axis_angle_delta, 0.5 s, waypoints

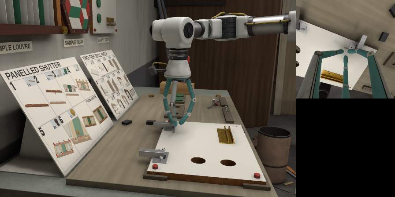R 549 -309 75, 0 0 -100, -58 -82 0, 16, tips 0 -14 199, 12 7 199, -12 7 199. Base. Camera 890 503 360, -28 -93 -23, -96 29 1

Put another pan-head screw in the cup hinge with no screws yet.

position: -0.3 0.0 -0.7; rotation: 0.01 0.00 1.00 20.9; thumb: 0.0 0.0 0.0; index: 0.0 0.0 0.0; middle: -0.1 0.0 0.0
base: 0.0 0.0 0.0
